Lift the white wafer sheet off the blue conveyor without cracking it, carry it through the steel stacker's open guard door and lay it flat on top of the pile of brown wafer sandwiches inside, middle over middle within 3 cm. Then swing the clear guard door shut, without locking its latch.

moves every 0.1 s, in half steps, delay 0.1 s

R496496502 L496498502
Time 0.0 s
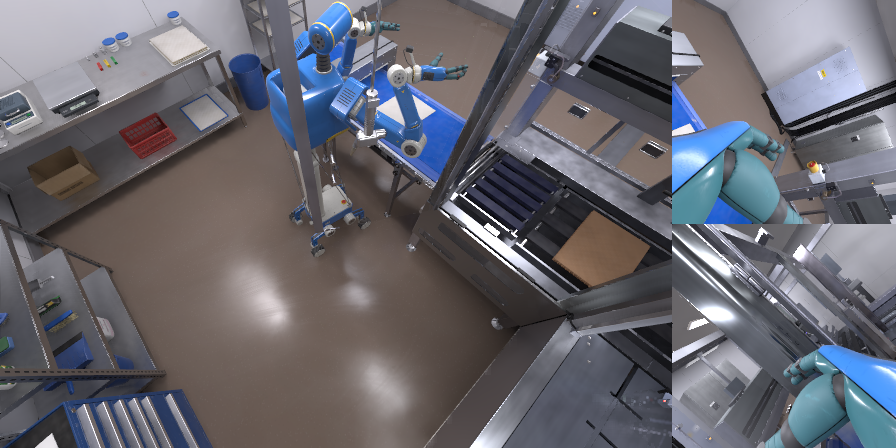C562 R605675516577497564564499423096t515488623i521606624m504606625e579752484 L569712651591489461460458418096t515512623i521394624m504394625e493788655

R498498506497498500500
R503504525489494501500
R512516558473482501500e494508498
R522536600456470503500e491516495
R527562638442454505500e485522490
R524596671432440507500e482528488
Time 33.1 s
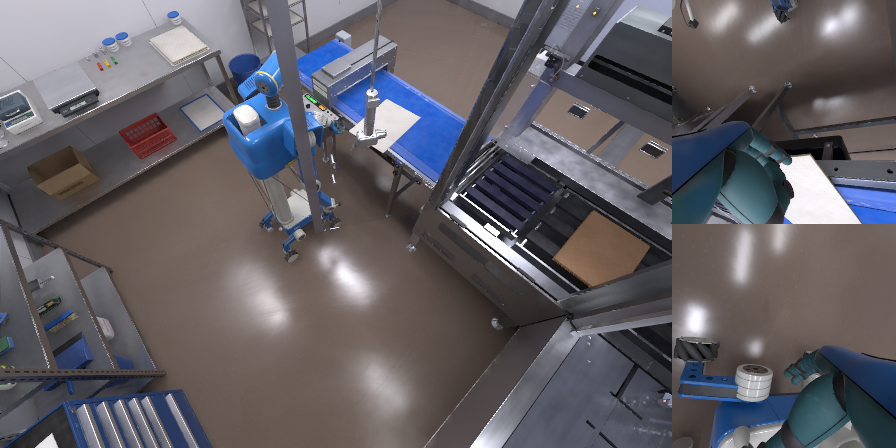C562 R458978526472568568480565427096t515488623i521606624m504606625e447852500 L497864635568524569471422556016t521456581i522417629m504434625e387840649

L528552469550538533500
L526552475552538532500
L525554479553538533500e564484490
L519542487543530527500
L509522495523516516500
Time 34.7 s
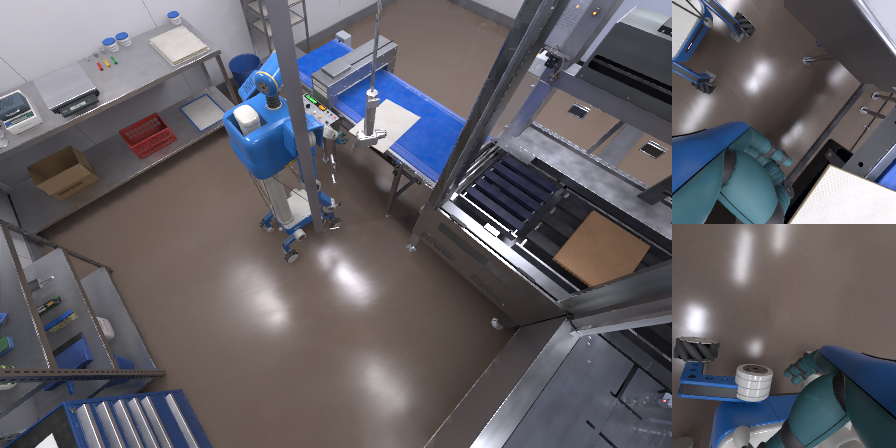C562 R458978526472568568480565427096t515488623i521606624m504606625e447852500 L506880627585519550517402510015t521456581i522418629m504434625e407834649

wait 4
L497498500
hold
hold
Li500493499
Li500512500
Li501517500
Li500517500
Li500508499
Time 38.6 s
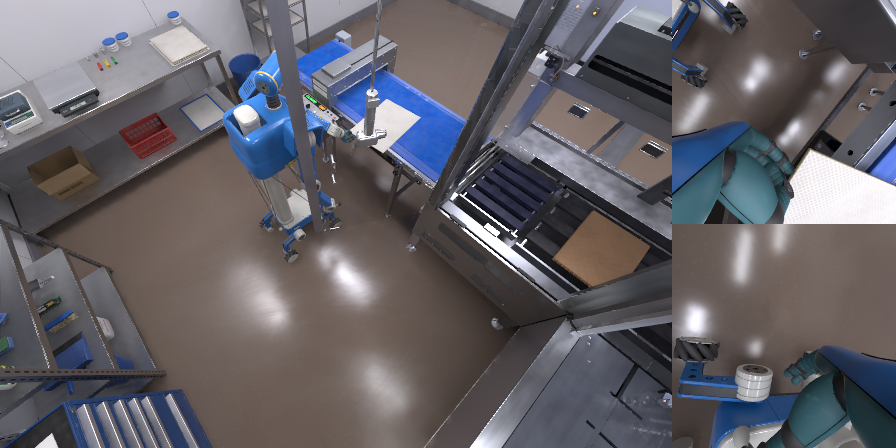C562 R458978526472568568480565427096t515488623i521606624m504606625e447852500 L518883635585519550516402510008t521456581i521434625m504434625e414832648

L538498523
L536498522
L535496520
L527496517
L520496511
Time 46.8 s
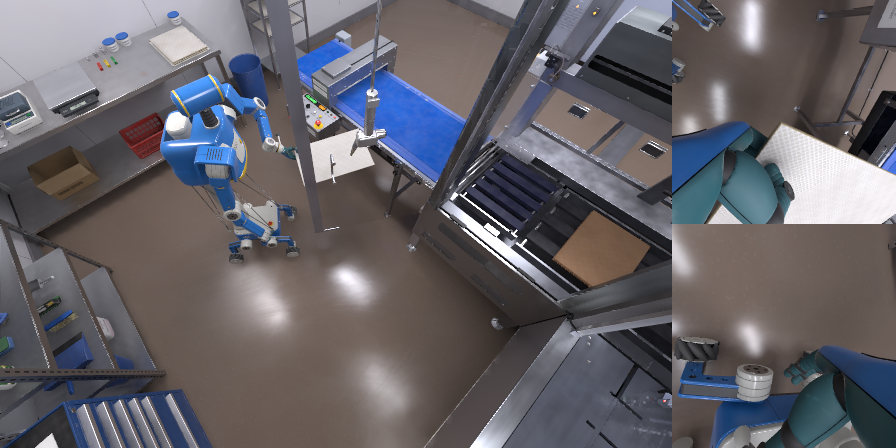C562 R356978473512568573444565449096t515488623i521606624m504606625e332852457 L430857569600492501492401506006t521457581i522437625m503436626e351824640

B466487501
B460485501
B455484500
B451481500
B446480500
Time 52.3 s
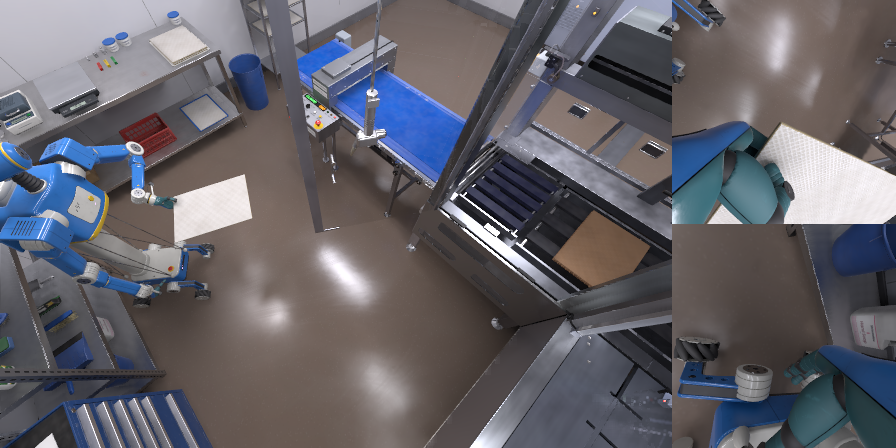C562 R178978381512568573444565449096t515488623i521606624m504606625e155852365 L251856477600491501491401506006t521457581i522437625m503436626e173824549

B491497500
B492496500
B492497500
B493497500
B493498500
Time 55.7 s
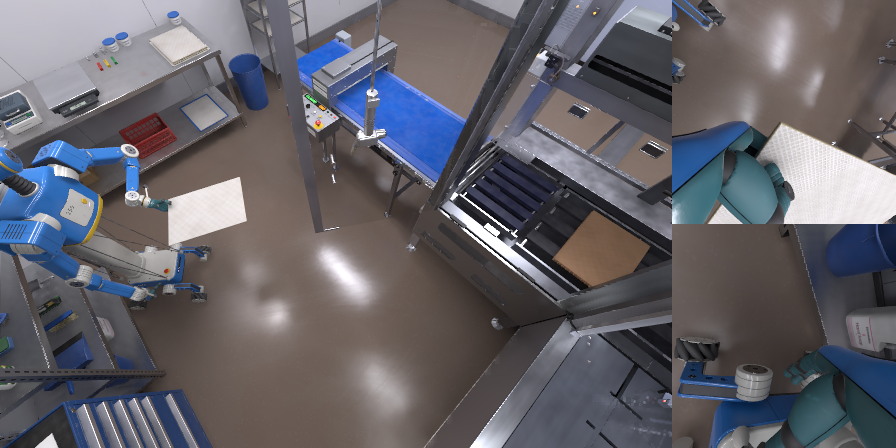C562 R172978376513568572444565449096t515488623i521606624m504606625e148852361 L246856472600491501491401506006t521457581i522437625m503436626e168824544

B532477486
B538473484
B543469481
B548465479
B553462477
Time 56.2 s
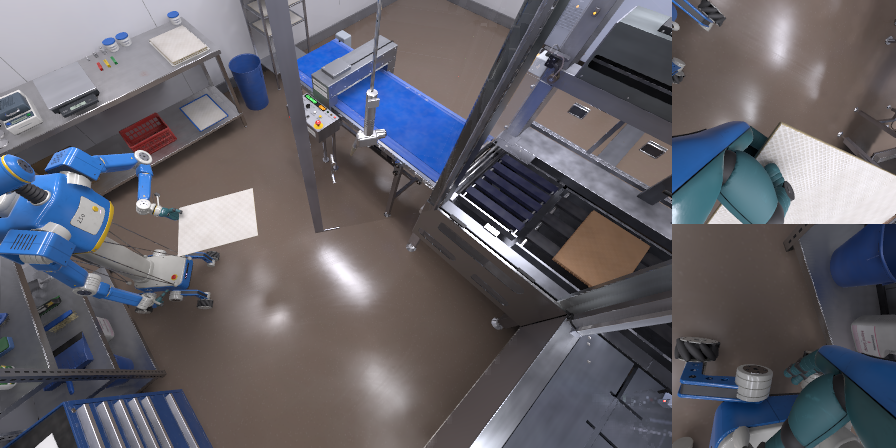C562 R189978363517568572441565452096t515488623i521606624m504606625e163852350 L268856453599491495492401506006t521457581i522437625m503436626e192824532

B556460476
B558458474
B560456474
B561456474
B561456474
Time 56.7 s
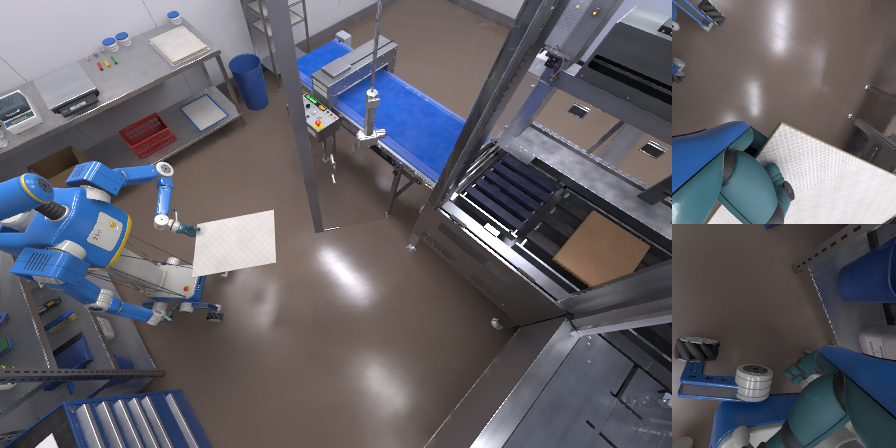C562 R217978337524568570437565458096t515488623i521606624m504606625e192852325 L305856420599491485492401507006t521457581i522437625m503436626e239824503

B558458474
B555460475
B552463477
B548465479
B543469481
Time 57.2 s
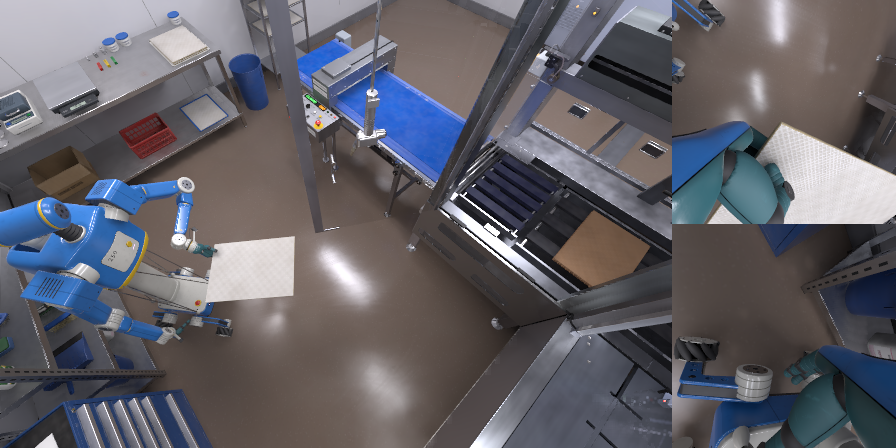C562 R237978315529567568434565463096t515488623i521606624m504606625e209852307 L331857390597491478493401507006t521457581i522437625m503436626e269824481

B538473484
B532478487
B524483489
B516488492
B509494496
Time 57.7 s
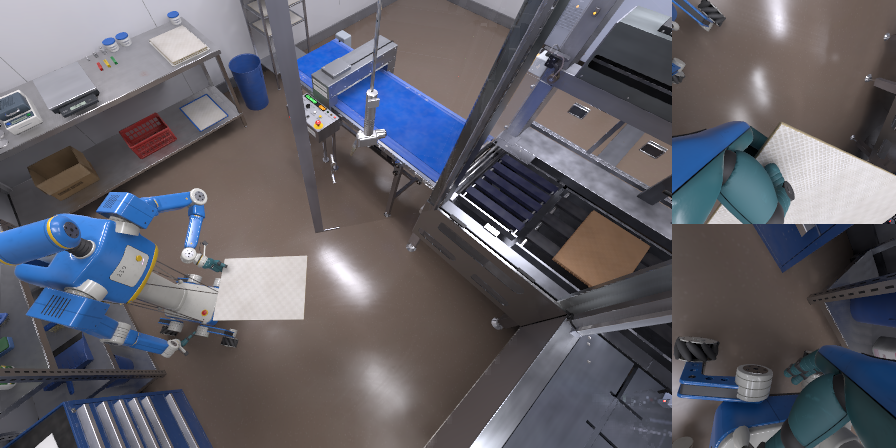C562 R249979299532567566432565467096t515488623i521606624m504606625e222852290 L348857368596492472494400508006t521457581i522437625m503436626e293824461

B505497499
B506498501
B512496502
B519493502
B526490503
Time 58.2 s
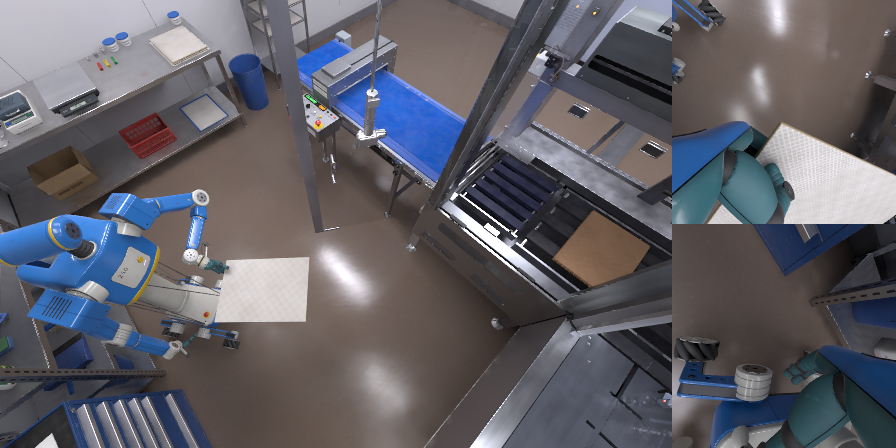C562 R254978296533568566432565467096t515488623i521606624m504606625e227852287 L351856367596491473493401508006t521457581i522437625m503436626e298824458

B534487504
B540485504
B546483505
B550482506
B556480506
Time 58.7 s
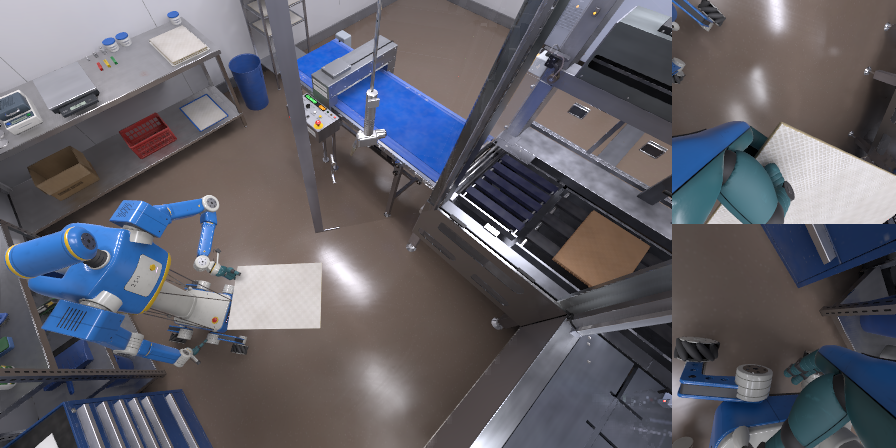C562 R272978286532568567433565466096t515488623i521606624m504606625e242852279 L368856358596491474493401508006t521457581i522437625m503436626e311824450

B560478506
B564476507
B567475507
B568475507
B571475508
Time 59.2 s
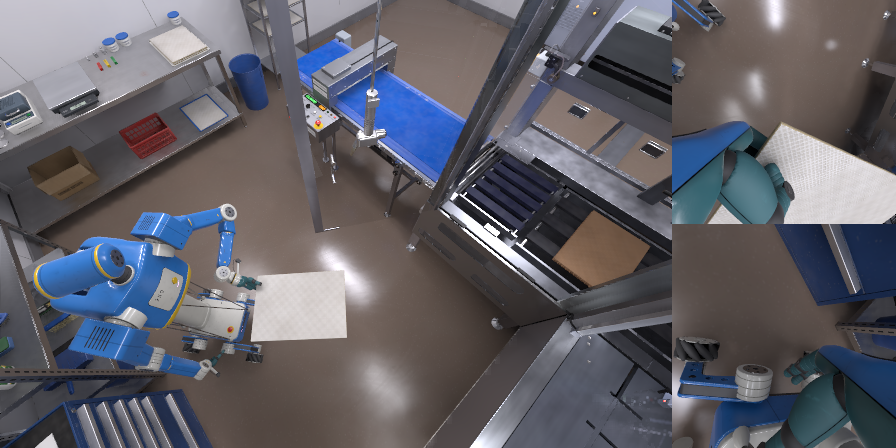C562 R303978270530568567433565464096t515488623i521606624m504606625e273852263 L398856344597491476493401508006t521457581i522437625m503436626e338824435

B572474508
B572474508
B572473508
B571474507
B569475507
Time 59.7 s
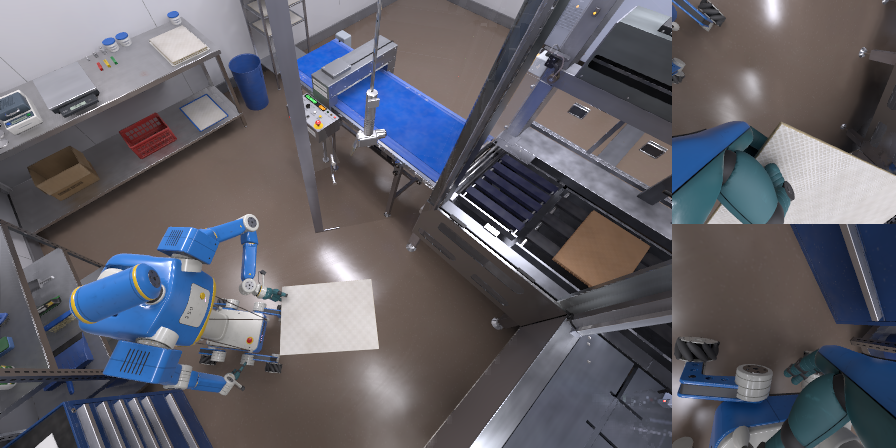C562 R339978253528568568434565462096t515488623i521606624m504606625e310852244 L433857330597491479493401508006t521457581i522437625m503436626e369824419

B567476507
B563477507
B559478506
B556479506
B550481506
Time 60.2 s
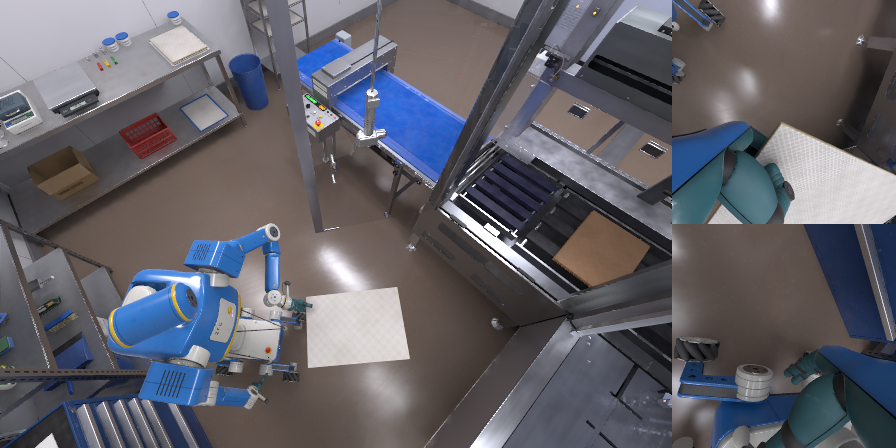C562 R372978238526568569435565461096t515488623i521606624m504606625e343852229 L464857317598491481493401507006t521457581i522437625m503436626e399824405

B544484505
B538486504
B533488503
B526490503
B519493502
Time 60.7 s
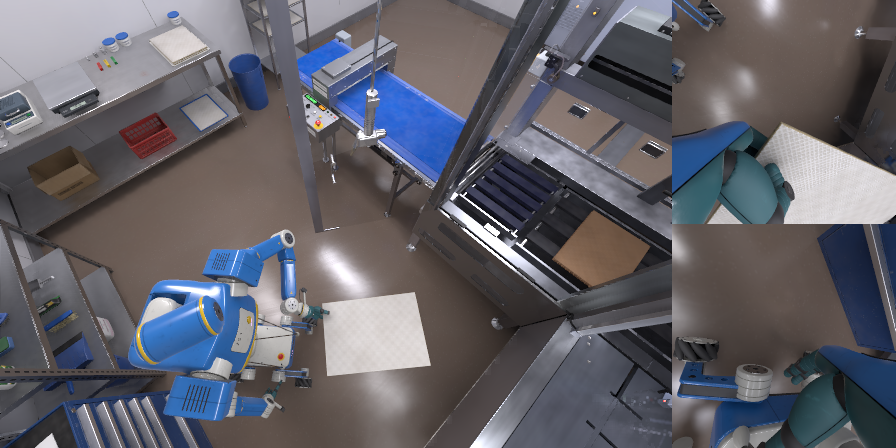C562 R393978230525568569436565460096t515488623i521606624m504606625e366852219 L483857310598492483493401507006t521457581i522437625m503436626e418824396

B512496501
B506498501
B505498501
B509497503
B516495505
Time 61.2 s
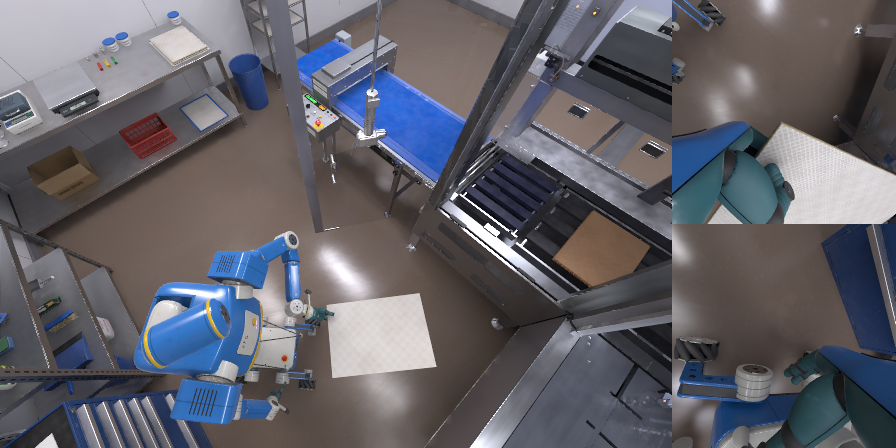C562 R398978228525568569436565459096t515488623i521606624m504606625e372852216 L488856308598491483492401507006t521457581i522437625m503436626e424824393

B524493507
B531491508
B538489510
B544488512
B551486514
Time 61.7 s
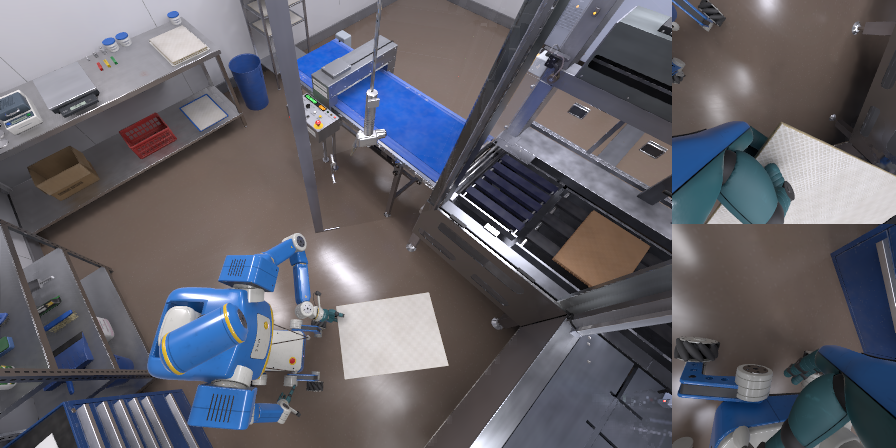C562 R414978223523568570437565458096t515488623i521606624m504606625e387852212 L502856307599491486492401507006t521457581i522437625m503436626e434824390

B556485516
B561483517
B564482518
B568481519
B570480519
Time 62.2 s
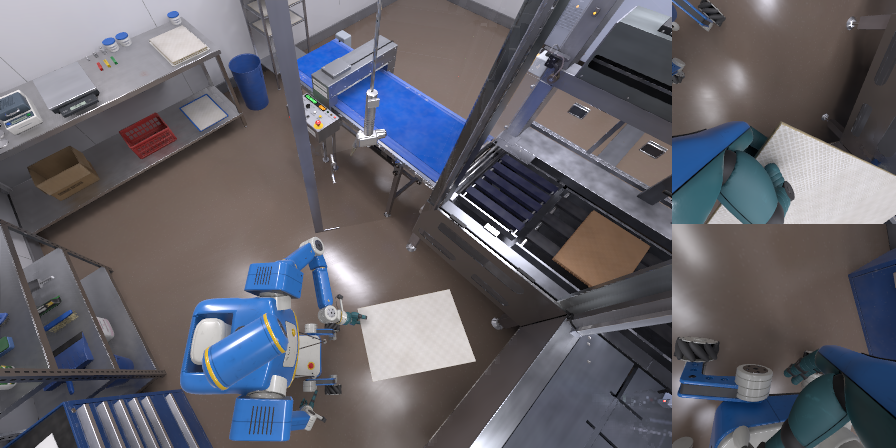C562 R452978216518568571440565454096t515488623i521606624m504606625e427852202 L533856304599491493492401506006t521457581i522437625m503436626e462824383

B573480520
B574480521
B575480521
B574479520
B572480520
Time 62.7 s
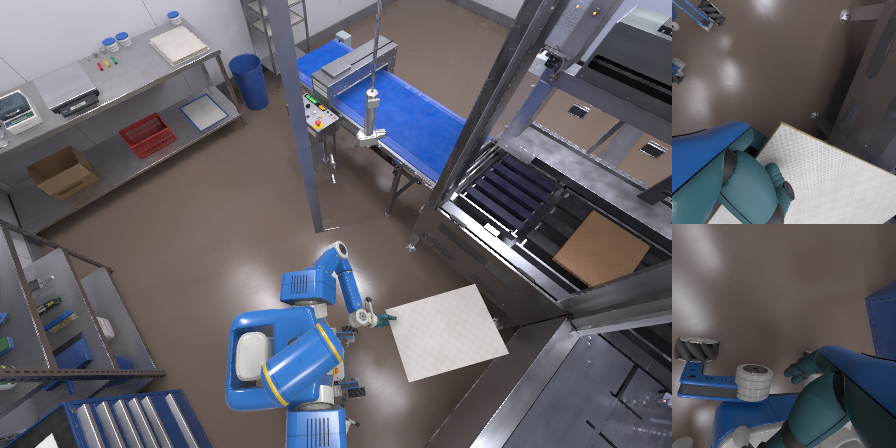C562 R494978210513568573444565449096t515488623i521606624m504606625e471852194 L569857304600491500491401506006t521457581i522437625m503436626e492824377

B570481520
B568481519
B565482518
B561483517
B556484515
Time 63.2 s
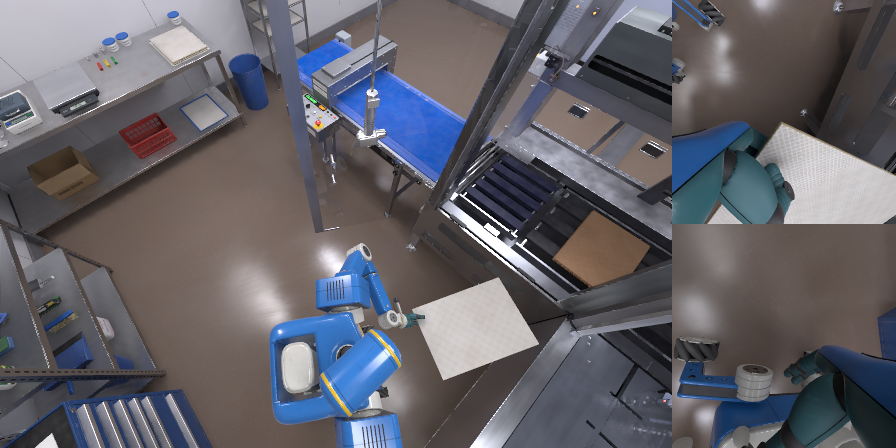C562 R532978207508568573447565446096t515488623i521606624m504606625e510852190 L601857306599492506491401505006t521457581i522437625m503436626e519824374

B551485514
B545487513
B538489511
B532491509
B525493507
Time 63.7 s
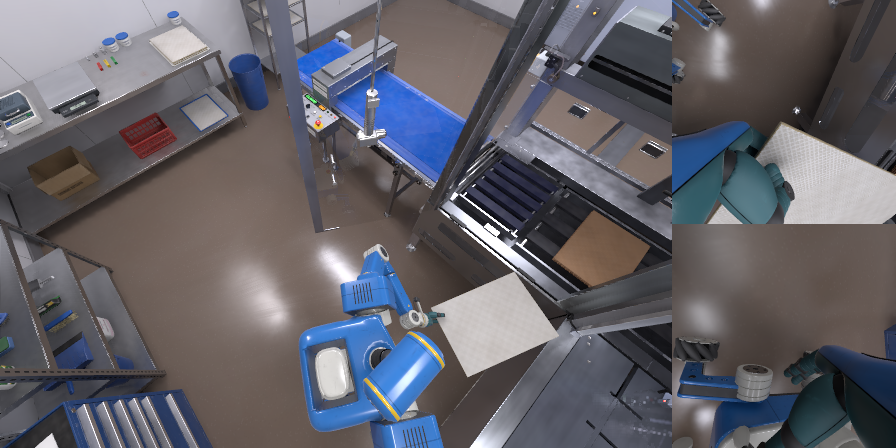C562 R556978206505568574449565444096t515488623i521606624m504606625e532852188 L621857308599492510491401505006t521457581i522437625m503436626e534824373

B518495505
B510497503
hold
hold
hold
